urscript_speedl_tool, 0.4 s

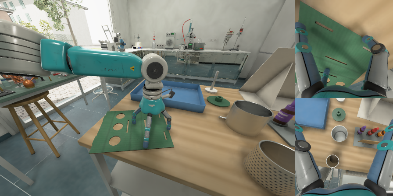R 364 21 166, 11 87 48, 60 33 -73, 126, tips 0 -105 99, 104 0 100, 0 104 100, -104 0 100. L 15 276 273, 0 100 -1, 98 0 -21, 118, tips 0 63 123, 96 0 108, 0 -68 121, -96 0 108. Base. Head 13 30. Camera 288, 0 50 87, 100 0 0

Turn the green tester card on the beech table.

speedl(in_tool([0.000, 0.000, 0.000, 0.00, 0.00, 0.00]), a=5) # right
rq_move(0) # right
set_thumb([0.000, 0.000, 0.000]) # right
set_index([0.000, 0.000, 0.000]) # right
set_middle([0.000, 0.000, 0.000]) # right
set_ring([0.000, 0.000, 0.000]) # right
speedl(in_tool([-0.003, 0.004, 0.000, 0.02, 0.00, 0.12]), a=5) # left
rq_move(56) # left
set_thumb([0.000, -0.022, 0.004]) # left
set_index([-0.012, 0.000, 0.010]) # left
set_middle([0.000, 0.023, 0.005]) # left
set_ring([0.014, 0.000, 0.012]) # left
set_base([0.000, 0.000, 0.000])
set_head([0.00, 0.00])
